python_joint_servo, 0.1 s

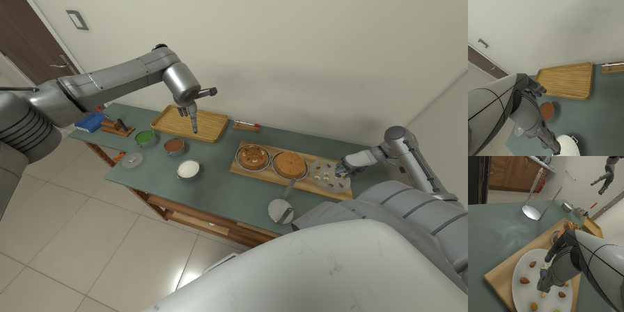R joints -29 49 41 96 95 -97 -84, 229 -656 884, 0 2 -100, 48 88 2, 8, tips 17 34 122, 18 68 124, 6 47 80, -10 43 71. L joints 90 20 -71 76 -125 81 -105, 664 -122 1089, 0 0 -100, -100 0 0, 104, tips 9 10 133, 25 -112 135, 7 -113 135, -11 -113 131. Torso joints 811. Base. Camera 122 -39 1503, 56 -29 -78, -46 -89 0
right.servo_j([-0.501, 0.853, 0.712, 1.681, 1.657, -1.700, -1.466])
right.gripper.move(0.008)
right.move_thumb(0.017, 0.034, 0.122)
right.move_index(0.018, 0.068, 0.124)
right.move_middle(0.006, 0.047, 0.080)
right.move_ring(-0.010, 0.043, 0.071)
left.servo_j([1.566, 0.351, -1.244, 1.325, -2.190, 1.417, -1.826])
left.gripper.move(0.104)
left.move_thumb(0.009, 0.010, 0.133)
left.move_index(0.025, -0.112, 0.135)
left.move_middle(0.007, -0.113, 0.135)
left.move_ring(-0.011, -0.113, 0.131)
torso.move(0.811)
base.move(0.000, 0.000, 0.000)

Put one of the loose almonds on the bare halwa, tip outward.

right.servo_j([-0.498, 0.886, 0.664, 1.601, 1.672, -1.722, -1.621])
left.servo_j([1.566, 0.352, -1.244, 1.326, -2.189, 1.417, -1.825])
